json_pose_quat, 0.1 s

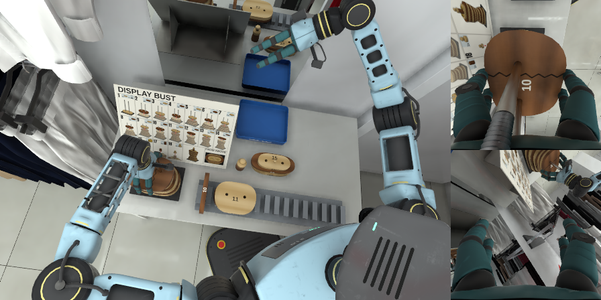R 585 -84 475, 23 74 -64, -52 65 56, 112, tips 19 -66 131, 19 66 131, -19 66 131, -19 -66 131. L 461 314 174, 0 0 -100, -87 48 0, 112, tips 18 64 131, 19 -65 131, -19 -65 131, -19 64 132. Base. Camera 203 226 1006, 28 -20 -94, -35 -93 9
{"right": {"position": [0.585, -0.084, 0.475], "rotation": [0.217, -0.204, 0.881, 0.367], "gripper": 0.112, "thumb": [0.019, -0.066, 0.131], "index": [0.019, 0.066, 0.131], "middle": [-0.019, 0.066, 0.131], "ring": [-0.019, -0.066, 0.131]}, "left": {"position": [0.461, 0.314, 0.174], "rotation": [0.000, 0.508, -0.862, -0.001], "gripper": 0.112, "thumb": [0.018, 0.064, 0.131], "index": [0.019, -0.065, 0.131], "middle": [-0.019, -0.065, 0.131], "ring": [-0.019, 0.064, 0.132]}, "base": [0.000, 0.000, 0.000]}

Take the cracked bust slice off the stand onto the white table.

{"left": {"position": [0.461, 0.314, 0.187], "rotation": [0.000, 0.508, -0.861, 0.000], "gripper": 0.098, "thumb": [0.018, 0.040, 0.136], "index": [0.019, -0.028, 0.136], "middle": [-0.019, -0.026, 0.136], "ring": [-0.019, 0.026, 0.136]}}
